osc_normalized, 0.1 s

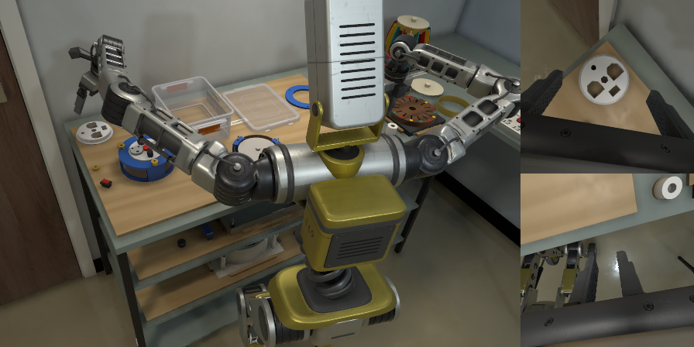R 370 -310 985, 0 -1 -100, 24 -97 0, 26. L 593 535 961, 24 38 -89, 79 -61 -4, 110. Base. Camera -604 380 1705, 71 -23 -66, -25 -97 7

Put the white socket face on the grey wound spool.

[0.000, 0.000, 0.000, 0.000, 0.000, 0.000, 0.53, 0.005, 0.015, -0.127, -0.006, -0.011, 0.017, -1.00, 0.000, 0.000, 0.000]
